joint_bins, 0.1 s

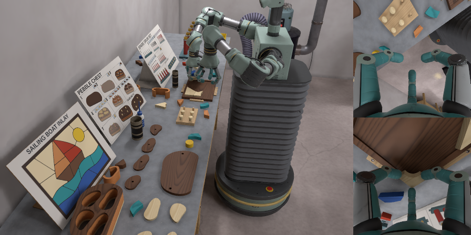R joints 104 19 -109 104 -105 87 -135, 459 -46 35, 0 0 -100, 98 19 0, 44, tips 0 -32 134, 25 13 132, -26 14 132. L joints 131 69 -101 117 -115 135 -102, 359 360 225, 1 0 -100, -20 -98 0, 40, tips 0 28 132, 24 -14 133, -24 -14 133. Torso joints 325. Base. Camera 347 1820 981, 10 -83 -55, -99 -11 0

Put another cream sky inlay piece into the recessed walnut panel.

129 125 126 127 127 130 127 72 128 128 128 128 128 128 128 128 128 128 128 128 128 128 128 128 72 128 128 128 128 128 128 128 128 128 128 128 128 128
